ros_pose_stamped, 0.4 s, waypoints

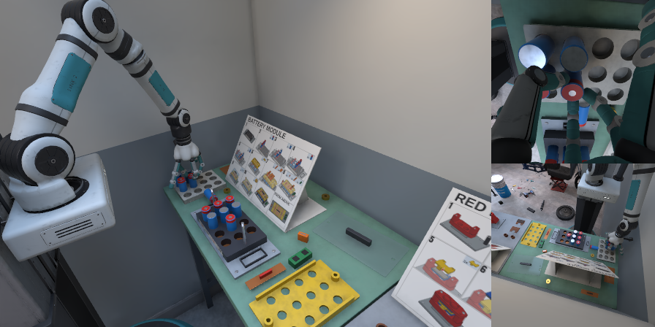R 456 265 75, 0 0 -100, 67 -75 0, 26, tips 0 -22 146, 106 -34 135, 12 17 147, -13 17 146, -102 -33 139. Base. Camera 234 -721 656, 38 78 -49, 87 -48 -10
pose: {position: {x: 0.4557, y: 0.2646, z: 0.0752}, orientation: {x: 0.934, y: 0.357, z: 0.000, w: 0.000}}
gripper: {position: 0.0264}
thumb: {thumb_x: 0.0000, thumb_y: -0.0217, thumb_z: 0.1463}
index: {index_x: 0.1060, index_y: -0.0344, index_z: 0.1349}
middle: {middle_x: 0.0116, middle_y: 0.0168, middle_z: 0.1467}
ring: {ring_x: -0.0127, ring_y: 0.0174, ring_z: 0.1462}
little: {little_x: -0.1020, little_y: -0.0331, little_z: 0.1385}
base: {forward: 0.0000, left: 0.0000, turn_left: 0.000}

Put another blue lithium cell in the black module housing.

pose: {position: {x: 0.4579, y: 0.2535, z: 0.1096}, orientation: {x: 0.934, y: 0.357, z: 0.000, w: 0.000}}
gripper: {position: 0.0119}
thumb: {thumb_x: 0.0000, thumb_y: -0.0067, thumb_z: 0.1383}
index: {index_x: 0.0961, index_y: -0.0312, index_z: 0.1420}
middle: {middle_x: 0.0046, middle_y: 0.0037, middle_z: 0.1397}
ring: {ring_x: -0.0057, ring_y: 0.0074, ring_z: 0.1401}
little: {little_x: -0.0972, little_y: -0.0316, little_z: 0.1417}
